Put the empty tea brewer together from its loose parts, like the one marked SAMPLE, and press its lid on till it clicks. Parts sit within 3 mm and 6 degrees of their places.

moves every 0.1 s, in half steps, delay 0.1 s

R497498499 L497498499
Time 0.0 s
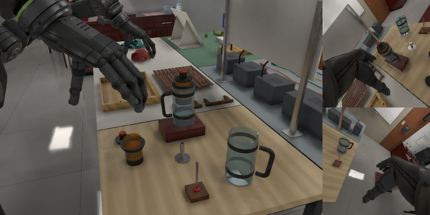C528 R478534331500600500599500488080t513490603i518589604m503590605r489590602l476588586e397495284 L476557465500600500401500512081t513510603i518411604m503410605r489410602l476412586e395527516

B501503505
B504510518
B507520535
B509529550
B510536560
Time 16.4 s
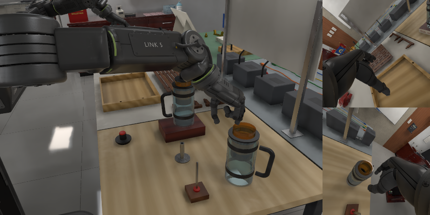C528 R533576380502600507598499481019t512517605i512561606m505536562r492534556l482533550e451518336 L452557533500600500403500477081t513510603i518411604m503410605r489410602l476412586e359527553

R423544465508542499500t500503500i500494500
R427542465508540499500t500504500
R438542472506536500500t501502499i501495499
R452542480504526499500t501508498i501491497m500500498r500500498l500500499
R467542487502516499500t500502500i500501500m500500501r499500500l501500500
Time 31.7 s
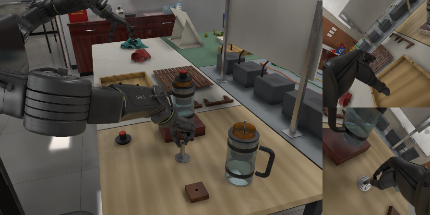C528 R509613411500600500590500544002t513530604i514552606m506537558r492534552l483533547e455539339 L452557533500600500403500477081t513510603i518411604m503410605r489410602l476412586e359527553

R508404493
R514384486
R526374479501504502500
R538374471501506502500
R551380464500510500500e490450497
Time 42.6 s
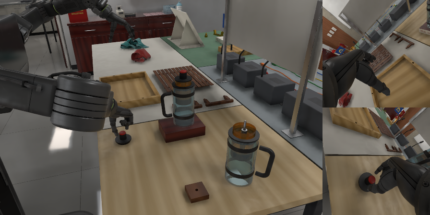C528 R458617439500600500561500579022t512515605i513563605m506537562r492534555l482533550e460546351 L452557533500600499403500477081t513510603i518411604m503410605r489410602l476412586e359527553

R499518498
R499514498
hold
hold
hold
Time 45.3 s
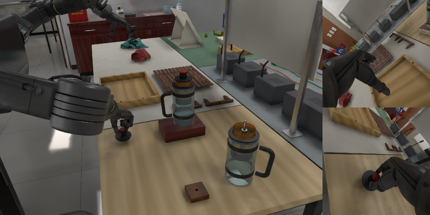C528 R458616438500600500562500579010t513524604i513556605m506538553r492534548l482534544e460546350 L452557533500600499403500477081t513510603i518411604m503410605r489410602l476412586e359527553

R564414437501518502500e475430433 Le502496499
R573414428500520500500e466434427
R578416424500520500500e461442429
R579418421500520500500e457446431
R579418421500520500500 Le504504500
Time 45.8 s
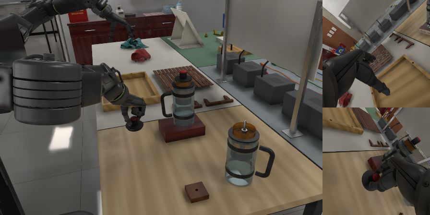C528 R473598425500600500571500570010t513524604i513556605m506538552r492534548l482534543e454532337 L452557533500600499403500477081t513510603i518411604m503410605r489410602l476412586e359526553

R581418420500520500500
R580418423500520500500
R580418423500520500500
R580418423500520500500e470472473
R582420422499520498500
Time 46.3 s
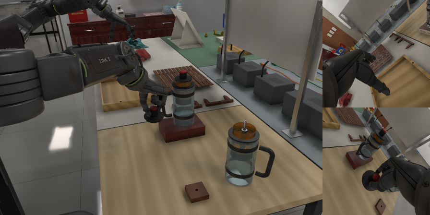C528 R489582410499600501580500560010t513524604i513556605m506538552r492534548l482534543e445525325 L452557533500600500403500477081t513510603i518411604m503410605r489410602l476412586e359527553

R590424426499522498500
R597432429499524498500
R607444438500524500500
R615456448499524498500
R623472458499524498500e539484552
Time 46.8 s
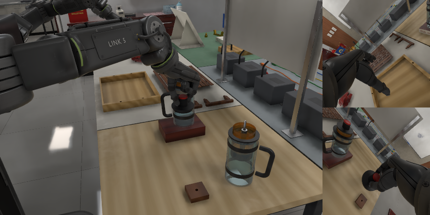C528 R509567394499600501589500546010t513524604i513556605m506538552r492534548l482534543e442521323 L452557533500600500403500477081t513510603i518411604m503410605r489410602l476412586e359527553

R628482467497524499500
R629490475499522498500
R621498480499522498500
R601510485499518496500
R579518488499516496500
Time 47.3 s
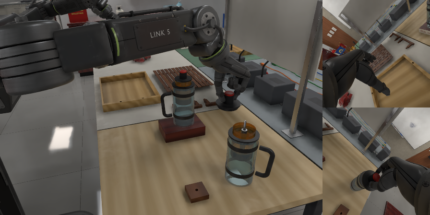C528 R538563387498600501595501530010t513524604i513556605m506538552r492534548l482534543e452519337 L452557533500600500403500477081t513510603i518411604m503410605r489410602l476412586e359527553

R548526492
R526530496
R510528498
R502522499
hold
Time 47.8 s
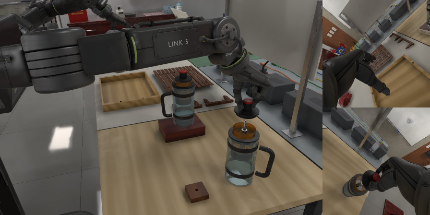C528 R547569386500600501597500525010t513524604i513556605m506538552r492534548l482534543e457523346 L452557533500600500403500477081t513510603i518411604m503410605r489410602l476412586e359527553

Rt502512497r500501499l500501499
hold
hold
R499506503495500504500
R498514505492500507500
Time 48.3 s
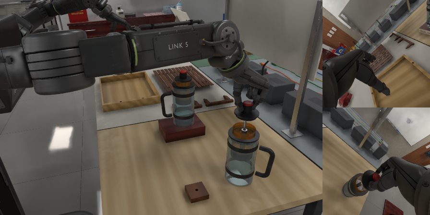C528 R547570386500600500597500525010t514524604i513556605m506538552r492535547l482535543e457524346 L452557533500600500403500477081t513510603i518411604m503410605r489410602l476412586e359527553

R498524505490500508500
R498530505
R498528501
R497522499
R497516499
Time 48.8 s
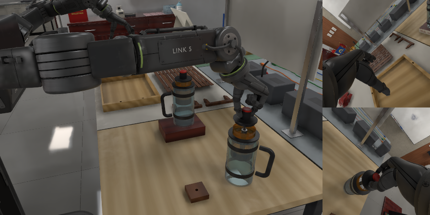C528 R547575387496600496597505525010t514524604i513556605m506538552r492535547l482535543e459525349 L452557533500600500403500477081t513510603i518411604m503410605r489410602l476412586e359527553

R496510500
R497506499
R497504499e503494507
Re503496507
hold
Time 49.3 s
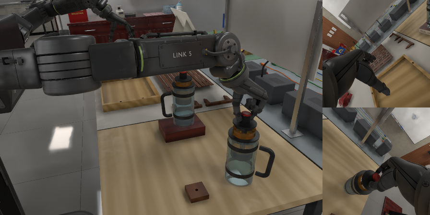C528 R547577387496600495597505525010t514524604i513556605m506538552r492535547l482535543e459526349 L452557533500600500403500477081t513510603i518411604m503410605r489410602l476412586e359527553

hold
hold
R497500499501500502500
R497502499500500504500
R497504499
R499504498
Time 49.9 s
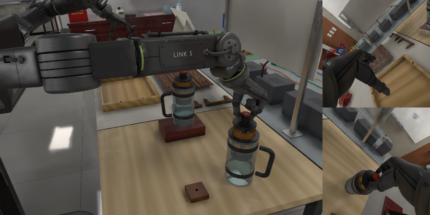C528 R547578387495600495597506525010t514524604i513556605m506538552r492535547l482535543e459526350 L452557533500600500403500477081t513510603i518411604m503410605r489410602l476412586e359527553

R499504498
R502502499
R499502498501500497500
R497502499502500495500
R495502498503500490500
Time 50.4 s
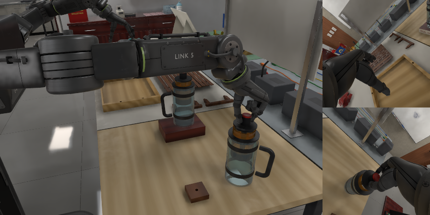C528 R548579387494600495597507525010t514524604i513556605m506538552r492535547l482535543e460527351 L452557533500600500403500477081t513510603i518411604m503410605r489410602l476412586e359527553

R492502496502500489500
R492504496503500490500
R492506496504500492500
hold
R496502500
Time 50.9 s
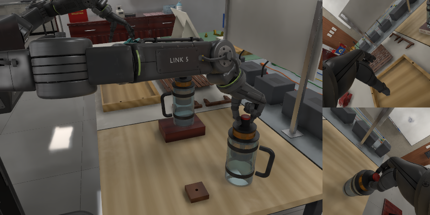C528 R547580386501600497597499525010t514524604i513556605m506538552r492535547l482535543e458527346 L452557533500600500403500477081t513510603i518411604m503410605r489410602l476412586e359527553

hold
Rt499512497r499501500
hold
hold
R497506499
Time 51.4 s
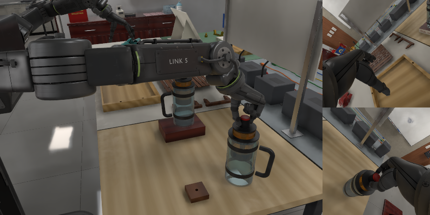C528 R547580387502600498597499525010t513524604i513556605m506538552r491536547l482535543e458527346 L452557533500600500403500477081t513510603i518411604m503410605r489410602l476412586e359527553

R497514499
R497522499t502512497
R497524497
R497524497
hold
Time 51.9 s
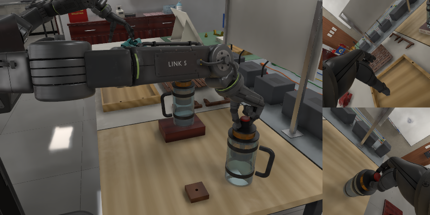C528 R547581387502600498597498525009t512525604i513557605m506538552r491536547l482535543e458528346 L451557533500600500403500477081t513510603i518411604m503410605r489410602l476412586e359527553

hold
hold
R501512497
R501504497
R501496497
R499490496
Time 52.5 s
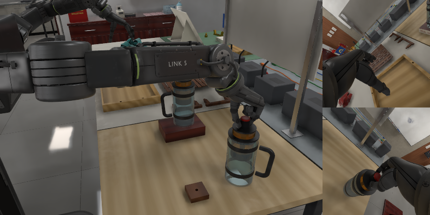C528 R547581387502600498597499525010t512525604i513557605m506538552r491536547l482535543e458528346 L451557533500600500403500477081t513510603i518411604m503410605r489410602l476412586e359527553

R497488497
R497486497t501513496i501489497
hold
hold
hold
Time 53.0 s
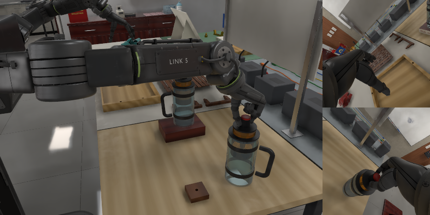C528 R547580386502600498597499525010t513525604i513556605m506538552r491536547l482535543e458527346 L452557533500600500403500477081t513510603i518411604m503410605r489410602l476412586e359527553

hold
R497502499
R497506499t500509497i501491498
R497506499t500503499i500497499
Rt500499500i500501500
Rt500499500i500501500
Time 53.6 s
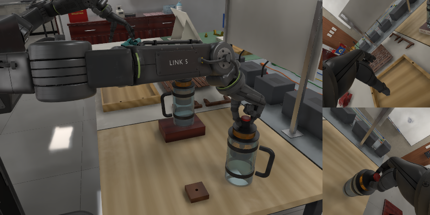C528 R547581386502600498597499525010t512524604i512557605m506538552r491536547l482535543e458527346 L452557533500600500403500477081t513510603i518411604m503410605r489410602l476412586e359527553

Rt500498500i500502500
Rt500498500i500502500
Rt500493500i500505500m500500502r500499501l500500501
Rt500493500m500499505r501498503
Rr500499505l500499503
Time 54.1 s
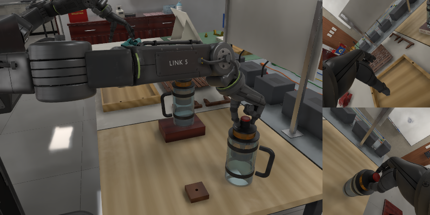C528 R547581386502600498597499525018t512519604i512562605m506538553r491535548l482535543e458528346 L452557533500600500403500477081t513510603i518411604m503410605r489410602l476412586e359527553

Rm500500505l501498505
Rm499500505r500500502
Rr500500502l500500503
Rm500499503l500500501
Rm500500501r500500502l500500502
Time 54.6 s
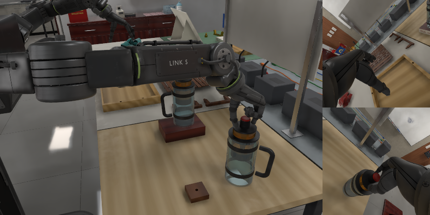C528 R547581386502600498597499525022t512515604i512564605m505537561r492534552l482533548e458528346 L452557533500600500403500477081t513510603i518411604m503410605r489410602l476412586e359527553

Rm500500501r500500502
hold
Rr500500501
R497486499t500494500i500505500
R497460499t500488500i500511500
R482436496t500484500i500516500e489466487
R455420489e475454462
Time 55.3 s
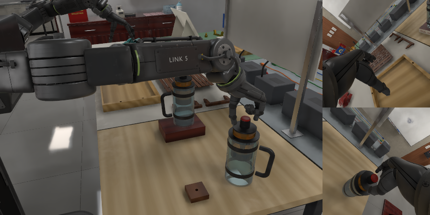C528 R547578386502600498597499525030t512510604i512569605m505537562r491534555l482533550e458527346 L452557533500600500403500477081t513510603i518411604m503410605r489410602l476412586e359527553

R431424481e460452440
R414438477
R414456477
R425468481
R446478486
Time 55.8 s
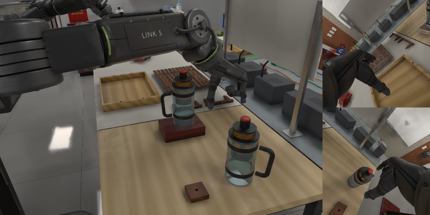C528 R533564383503600498597498525048t512498604i512581605m505537562r491534555l482533550e450518333 L451557533500600500403500477081t513510603i518411604m503410605r489410602l476412586e359527553

R467488493
hold
hold
hold
hold
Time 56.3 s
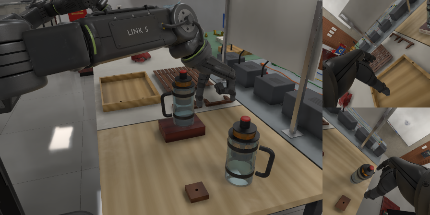C528 R528562382502600498597499525048t512498604i512581605m505537562r491534555l482533550e446518328 L452557533500600500403500477081t513510603i518411604m503410605r489410602l476412586e359527553

hold
hold
hold
hold
hold
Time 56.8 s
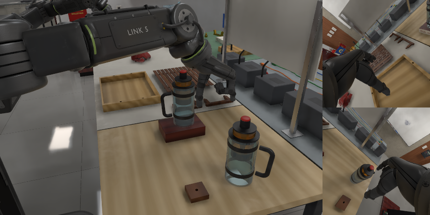C528 R527562382502600498597499525048t512498604i512581605m505537562r491534555l482533550e446518328 L452557533500600500403500477081t513510603i518411604m503410605r489410602l476412586e359527553

done
